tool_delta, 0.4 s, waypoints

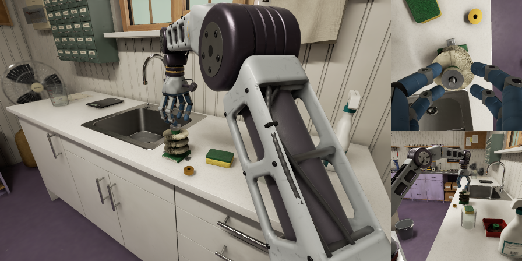R -68 241 642, -1 100 0, -64 0 -77, 39, tips 19 -27 146, 18 27 146, -18 27 146, -18 -27 146. Base. Head -14 24. Camera 407, 0 41 91, 100 0 0

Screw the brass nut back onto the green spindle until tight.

R569536508500500457499t500499500i500500500m500499500r500500500 B500500500 E501500
